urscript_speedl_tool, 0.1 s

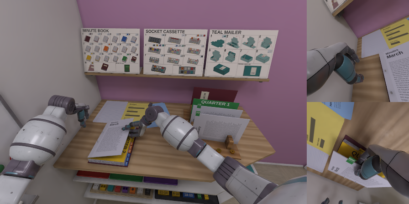R -181 641 630, -97 22 9, 22 97 -7, 0, tips 21 49 153, 34 66 154, 10 67 154. L -430 578 648, -1 100 6, 25 6 -97, 52, tips 21 -22 153, 30 -94 154, 6 -94 154. Base. Head -26 34. Camera 734, 0 56 83, 100 0 0

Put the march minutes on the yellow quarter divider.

speedl(in_tool([0.003, 0.004, 0.000, -0.05, 0.00, 0.00]), a=5) # right
rq_move(255) # right
set_thumb([0.000, 0.000, 0.000]) # right
set_index([0.000, 0.000, 0.000]) # right
set_middle([0.000, 0.000, 0.000]) # right
speedl(in_tool([0.000, 0.000, 0.000, 0.00, 0.00, 0.00]), a=5) # left
rq_move(144) # left
set_thumb([0.000, 0.000, 0.000]) # left
set_index([0.000, 0.000, 0.000]) # left
set_middle([0.000, 0.000, 0.000]) # left
set_base([0.000, 0.000, 0.00])
set_head([0.00, 0.00])
